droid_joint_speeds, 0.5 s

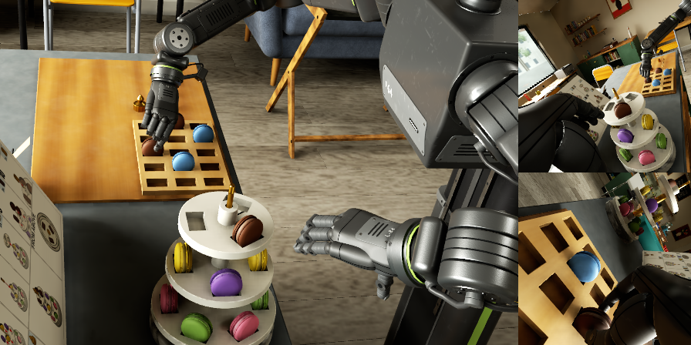R joints 60 64 -82 94 117 -45 -90, 492 -247 45, 27 8 -96, -5 100 7, 12, tips 13 21 105, 13 55 105, 5 36 62, -8 34 55, -18 33 50. L joints -49 69 70 114 128 -80 -34, 336 375 298, -3 -36 -93, -66 71 -25, 81, tips 13 10 103, 18 -89 104, 3 -90 105, -11 -90 102, -24 -88 86. Torso joints 769. Base. Camera 616 906 804, -24 -79 -57, -97 19 14

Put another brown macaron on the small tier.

[0.31, -0.03, -0.11, 0.11, -0.06, -0.20, 0.58, 1.00, 0.002, 0.012, -0.003, 0.001, -0.010, -0.002, 0.000, 0.000, -0.011, 0.000, 0.000, -0.006, 0.001, 0.002, -0.007, 0.00, 0.00, -0.01, 0.00, 0.00, 0.00, -0.01, 0.00, 0.000, 0.000, 0.000, 0.000, 0.000, 0.000, 0.000, 0.000, 0.000, 0.000, 0.000, 0.000, 0.000, 0.000, 0.000, 0.002, 0.000, 0.000, 0.000]
